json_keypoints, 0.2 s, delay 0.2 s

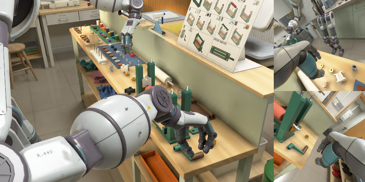R 495 -429 93, 16 -17 -97, 99 7 15, 25, tips 21 35 153, 30 80 155, 5 80 154. L 583 398 154, -3 -5 -100, 60 79 -6, 46, tips 21 -25 153, 30 -91 154, 6 -92 155. Base. Camera 77 -1001 672, 32 82 -47, 92 -38 -4
{"right": {"points": [475.2, -409.2, 209.8, 472.7, -431.1, 89.7, 516.7, -427.8, 96.5], "thumb": [21.4, 35.3, 153.1], "index": [29.7, 80.3, 154.6], "middle": [5.5, 80.4, 154.3]}, "left": {"points": [586.2, 403.7, 273.8, 602.6, 424.0, 152.1, 562.5, 371.2, 156.0], "thumb": [21.4, -24.5, 152.7], "index": [29.6, -91.2, 154.3], "middle": [5.9, -91.6, 154.6]}, "base": [0.0, 0.0, 0.000]}

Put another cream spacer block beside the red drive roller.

{"right": {"points": [475.6, -409.2, 210.0, 473.0, -431.2, 89.9, 517.3, -427.9, 96.8], "thumb": [22.1, 34.8, 153.5], "index": [30.1, 80.3, 153.9]}, "left": {"points": [579.0, 458.6, 197.8, 596.3, 479.8, 76.3, 555.3, 427.6, 79.5], "thumb": [21.5, -24.3, 152.8], "index": [29.6, -90.9, 154.3]}, "base": [0.0, -0.1, 0.000]}
